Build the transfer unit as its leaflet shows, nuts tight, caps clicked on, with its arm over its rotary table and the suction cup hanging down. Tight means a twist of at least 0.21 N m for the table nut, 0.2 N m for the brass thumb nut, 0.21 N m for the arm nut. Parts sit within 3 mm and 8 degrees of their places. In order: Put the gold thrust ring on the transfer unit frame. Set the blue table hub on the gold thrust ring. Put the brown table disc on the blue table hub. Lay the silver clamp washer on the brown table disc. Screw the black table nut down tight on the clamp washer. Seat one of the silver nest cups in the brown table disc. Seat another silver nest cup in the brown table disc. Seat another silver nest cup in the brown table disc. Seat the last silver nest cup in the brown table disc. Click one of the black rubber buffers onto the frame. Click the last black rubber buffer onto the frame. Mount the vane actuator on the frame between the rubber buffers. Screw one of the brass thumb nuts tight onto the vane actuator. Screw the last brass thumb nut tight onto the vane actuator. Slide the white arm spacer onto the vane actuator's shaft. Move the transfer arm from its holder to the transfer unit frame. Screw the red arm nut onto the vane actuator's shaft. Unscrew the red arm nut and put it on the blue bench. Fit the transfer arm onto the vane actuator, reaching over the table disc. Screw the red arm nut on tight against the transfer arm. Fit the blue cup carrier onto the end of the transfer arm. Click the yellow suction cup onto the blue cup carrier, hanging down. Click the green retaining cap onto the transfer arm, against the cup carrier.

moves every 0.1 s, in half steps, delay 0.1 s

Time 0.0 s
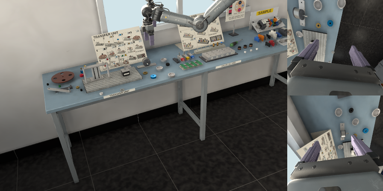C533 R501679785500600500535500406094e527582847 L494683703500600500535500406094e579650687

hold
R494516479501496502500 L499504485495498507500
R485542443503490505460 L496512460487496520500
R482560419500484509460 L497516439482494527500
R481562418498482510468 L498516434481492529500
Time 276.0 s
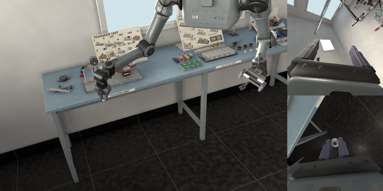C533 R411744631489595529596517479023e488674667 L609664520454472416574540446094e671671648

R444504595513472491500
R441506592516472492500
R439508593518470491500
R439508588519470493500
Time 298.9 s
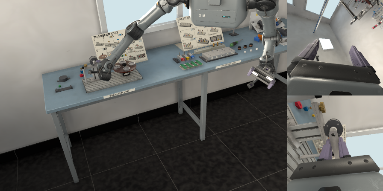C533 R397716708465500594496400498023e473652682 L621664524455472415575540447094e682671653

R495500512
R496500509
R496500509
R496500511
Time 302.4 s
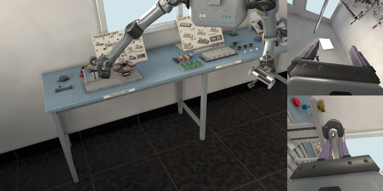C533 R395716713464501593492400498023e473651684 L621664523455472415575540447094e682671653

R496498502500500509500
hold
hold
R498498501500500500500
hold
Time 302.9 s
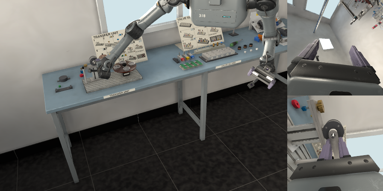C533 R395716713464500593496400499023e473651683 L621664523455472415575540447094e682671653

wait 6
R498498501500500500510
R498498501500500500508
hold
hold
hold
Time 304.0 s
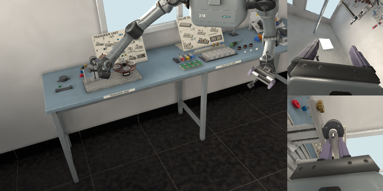C533 R395716713464501593495400499024e473651684 L621664524455472415575540447094e682671653

R500500500
hold
hold
hold
R503494474501500502500
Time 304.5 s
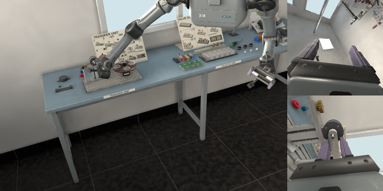C533 R395716713464500593496400499031e473651684 L621664524455472415575540447094e682671653

R503486447499502503500
R486470436492504502500
R464452433487504502500
R451438433487504504500
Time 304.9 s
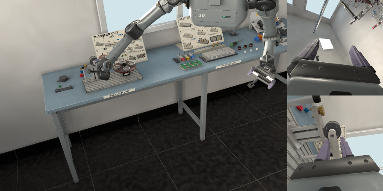C533 R394711702466504594496400503031e470649680 L621664523455472415575540447094e682671653

R457442432486506503500
R467456443489504501500
R475468459492502502500
R487480478
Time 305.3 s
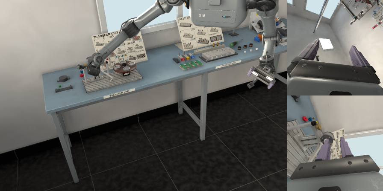C533 R385700689469512594498401512031e467644673 L621664523455472415575540447094e682671653

R492490488498502501500
hold
hold
R500500500
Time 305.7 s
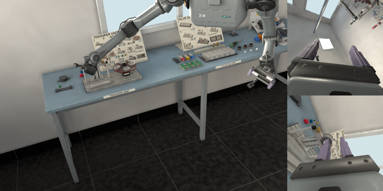C533 R383698686470513594499401514031e466643671 L621664523455472415575540447094e682671653

hold
hold
B500496498
B500486493
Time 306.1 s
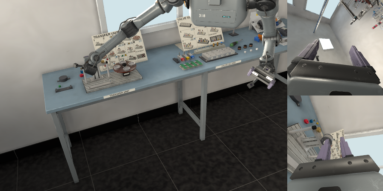C533 R383698686470513594499401514031e465643672 L621664524455472415575540447094e681671653

B500474486
B499462479
B498452474
B498444470
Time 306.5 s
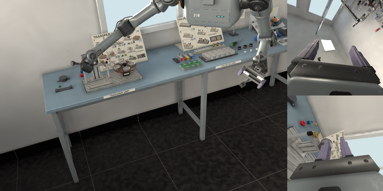C533 R374698702475513596500401514031e453643686 L603664528451472418572540443094e668671655

B498439467
B498437466
B498437466
B498440468
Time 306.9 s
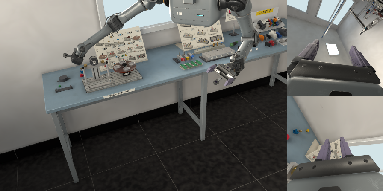C533 R356698738484513598501401513031e433643714 L566664541443472423566540436094e643671660

B498445470
B499452474
B499462479
B499473485
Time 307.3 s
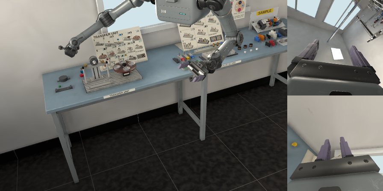C533 R343698769493513599503401513031e419643737 L535665555436472428560540431094e624671666

B500485492
hold
hold
hold
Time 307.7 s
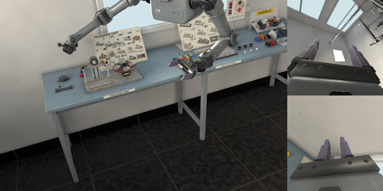C533 R341698777495513599503401513031e417643741 L528664559435472429559540430094e621671668

hold
hold
hold
hold
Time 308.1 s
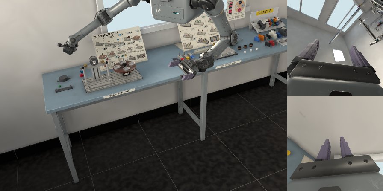C533 R341698776495513599503401513031e417643741 L529664558435472430559540430094e621671668

R507524474488506508500
R513546449474510515515
R515552441470510515500
R513546451473510513500
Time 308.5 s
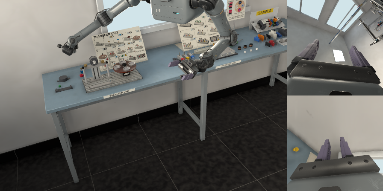C533 R343704769498525597510404525031e418647738 L529664558435472430559540430094e621671668

R514542457473512513500
R517540458470510512500
R519538462467510510500
R521534465468510507500
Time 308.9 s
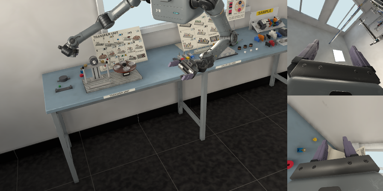C533 R346714759502546589522413544046e422651738 L529664558435472430559540430094e621671668

R520530468468510507500
R519528471467510505500
R518528473467510505500
R518526473468510503500
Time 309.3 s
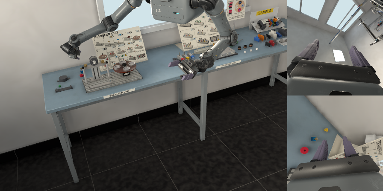C533 R351720752506567574530428562046e428658740 L529664558435472430559540430094e621671668

R517526476468508503500
R513526478466508504500
R512528483468508503500
R507530483468508503500
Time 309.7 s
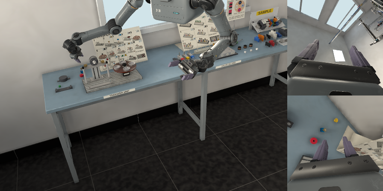C533 R354726747508583554536447576046e434663739 L529664558435472430559540430094e621671668

R504534482466508504500
R500538482465506506500
R496544484468506507500
R492548484468506507500
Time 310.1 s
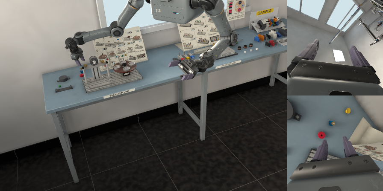C533 R355734744508595531542469585046e437666737 L529664558435472430559540430094e621671668

R487552482466506508500e500504487
R485554483469506509500e496500488
R488548486475506508500e491494496
R488534490482504509500e491492500
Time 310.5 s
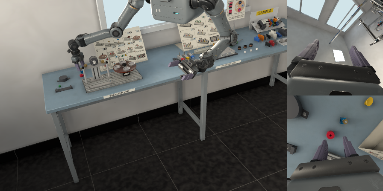C533 R352745740503600507547492588046e435666734 L529664558435472430559540430094e621671668

R491522496489502505500e496494500
R496512497495502503500e497498499
R499504498
hold
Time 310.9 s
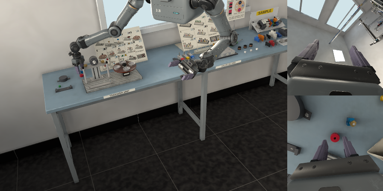C533 R351750739500600500549500587046e434665734 L529664558435472430559540430094e621671668

hold
R498516501
R496532502
R499536503
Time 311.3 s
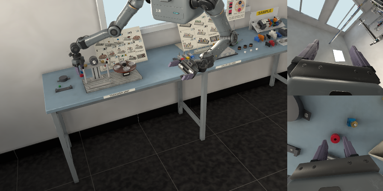C533 R350753739500600500549500587046e432663735 L529664558435472430559540430094e621671668

R499532503
R501522502
R498510501
R500506500
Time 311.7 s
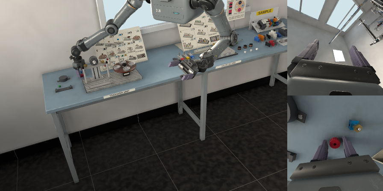C533 R350758739500600500549500587046e428660734 L529664558435472430559540430094e621671668

hold
hold
R500500500500500500460
R500500500500500500460
R500498500500500500460
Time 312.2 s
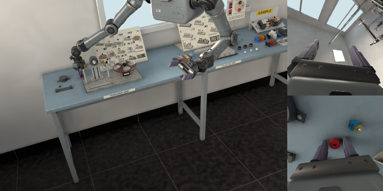C533 R350759739500600500549500587046e428660734 L529664558435472430559540430094e621671668

R500500500500500500460
R500500500500500500468
R500500500
hold
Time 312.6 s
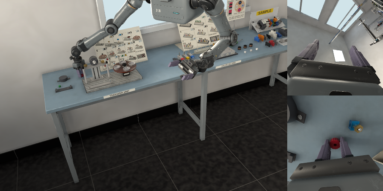C533 R350758739500600500549500587031e428660734 L529664558435472430559540430094e621671668

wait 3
R498476505506500499500
R495452512513498498500
R492444520522498496500
R489446528530498494500
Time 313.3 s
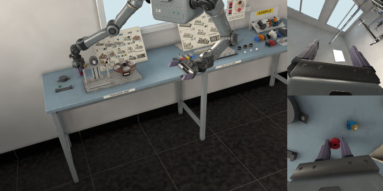C533 R350752741501600507549494587031e431662735 L529664558435472430559540430094e621671668

R486450538536496496500
R486454547537496497500
R488458553537496502500
R487462555536496505500
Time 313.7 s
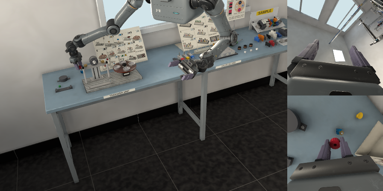C533 R347741750502594533546470583031e430660739 L529664558435472430559540430094e621671668

R489466559536496505500
R489464559537496506500
R490462556535496507500
R491460554535498507500
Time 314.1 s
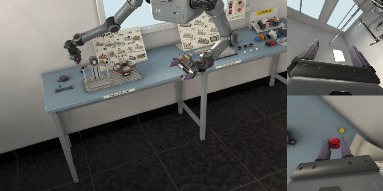C533 R344733763497582557545450574031e429657745 L529664558435472430559540430094e621671668

R493456548537498506500
R494450541537498506500
R493446535537500506500
R493442530537502506500
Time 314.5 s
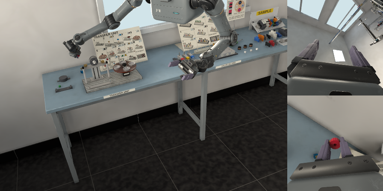C533 R343723773492563577548434558031e427653750 L529664558435472430559540430094e621671668

R491436522537504506500
R490432516534504505500
R492442511528504502500
R495456507521504501500
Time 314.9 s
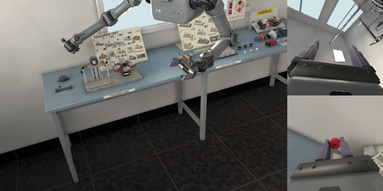C533 R341709777492540591552424538031e423647750 L529664558435472430559540430094e621671668

R496474504513502500500
R496486502506502499500
hold
hold
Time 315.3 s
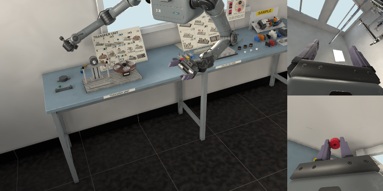C533 R340704778494533594552421531031e421646748 L529664558435472430559540430094e621671668

hold
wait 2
B501503500
B505509500
B510518500
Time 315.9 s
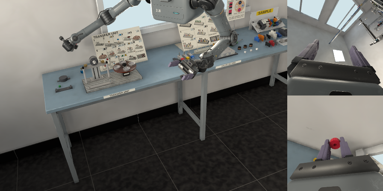C533 R340704778494533594552421531031e422646746 L529665558435472430559540430094e622671666

R502502495 B516527500
B521535500
B525542500
B528549500
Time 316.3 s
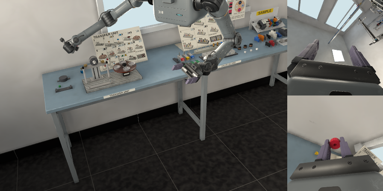C533 R345704764494533594552421531031e428646731 L534665544435472429559540430094e628671650

B531553500
B533556500
B533557500
B533557500
